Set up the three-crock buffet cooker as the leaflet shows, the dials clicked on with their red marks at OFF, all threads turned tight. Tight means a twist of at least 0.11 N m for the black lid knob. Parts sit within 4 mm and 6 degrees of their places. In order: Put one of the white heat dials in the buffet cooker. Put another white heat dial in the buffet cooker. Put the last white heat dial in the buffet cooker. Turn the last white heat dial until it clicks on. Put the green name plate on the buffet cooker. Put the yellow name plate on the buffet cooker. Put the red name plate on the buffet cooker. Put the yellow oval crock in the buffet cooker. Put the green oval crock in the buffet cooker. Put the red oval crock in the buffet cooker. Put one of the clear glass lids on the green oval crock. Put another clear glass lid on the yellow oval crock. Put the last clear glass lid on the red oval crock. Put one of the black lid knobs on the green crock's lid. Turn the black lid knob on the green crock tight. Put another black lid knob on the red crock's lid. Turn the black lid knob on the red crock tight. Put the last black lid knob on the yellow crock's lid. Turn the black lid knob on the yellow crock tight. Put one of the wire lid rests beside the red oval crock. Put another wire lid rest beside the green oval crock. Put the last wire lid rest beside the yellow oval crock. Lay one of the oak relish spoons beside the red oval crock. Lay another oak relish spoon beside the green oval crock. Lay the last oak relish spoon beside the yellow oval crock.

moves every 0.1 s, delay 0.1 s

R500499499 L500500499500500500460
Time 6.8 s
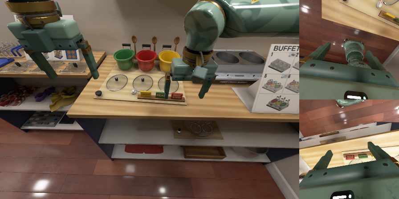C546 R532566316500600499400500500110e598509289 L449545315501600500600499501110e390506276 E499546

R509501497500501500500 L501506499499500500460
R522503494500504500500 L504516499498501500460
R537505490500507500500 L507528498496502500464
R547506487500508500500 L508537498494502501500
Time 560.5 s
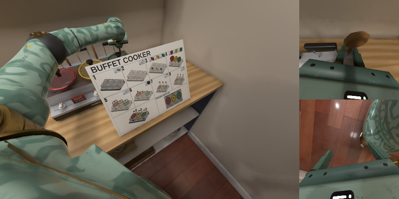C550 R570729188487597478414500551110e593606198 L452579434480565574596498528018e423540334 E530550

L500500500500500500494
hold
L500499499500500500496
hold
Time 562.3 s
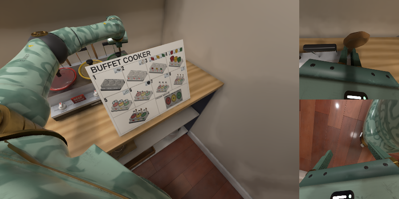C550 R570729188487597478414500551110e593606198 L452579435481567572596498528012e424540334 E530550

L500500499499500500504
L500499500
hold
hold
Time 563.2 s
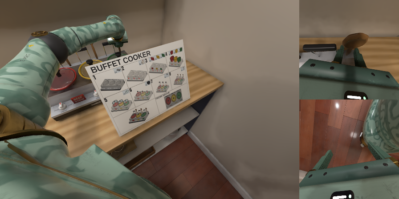C550 R570729188487597478414500551110e593606198 L452579435481568571596497528031e424540334 E530550

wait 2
L501497495
L504492486
L508485476
L511478470498500500500
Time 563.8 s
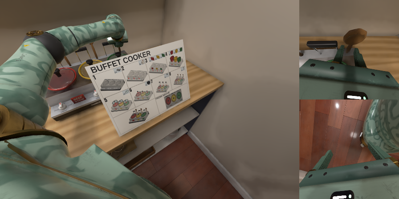C550 R570729188487597478414500551110e593606198 L454576429481568571596497528031e420538333 E530550

L515472468495500499500e490484495
L519468470491500498500
L520465471489500498500
L521463472489500497500
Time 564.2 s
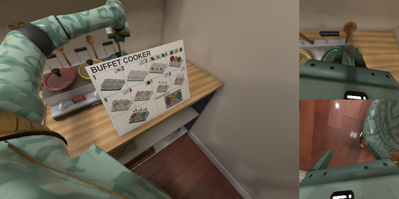C550 R570729188487597478414500551110e593606198 L461563416483575564596498528031e418531332 E530550

L521463472489499497500
L521463471489499498500
L519467474490500498500
L517471478491500498500
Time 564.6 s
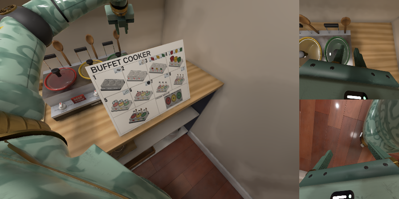C550 R570729188487597478414500551110e593606198 L469548404486584552596499528031e423523332 E530550

L512478483493500498500
L509484488495500499500
L504491493
L502497497
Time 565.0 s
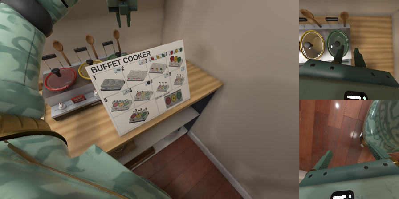C550 R570729188487597478414500551110e593606198 L473541399487588546596500528031e427518332 E530550

hold
hold
hold
hold
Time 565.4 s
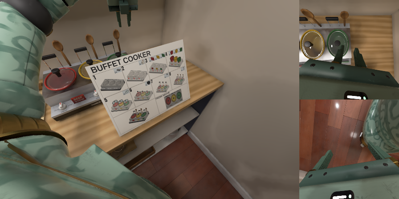C550 R570729188487597478414500551110e593606198 L473541399487588546596500528031e427518332 E530550

hold
hold
hold
hold
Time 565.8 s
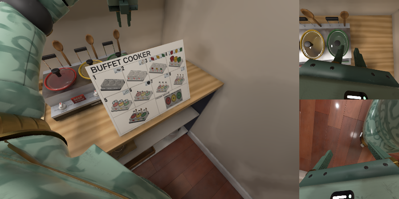C550 R570729188487597478414500551110e593606198 L473541399487588546596500528031e427518332 E530550

done
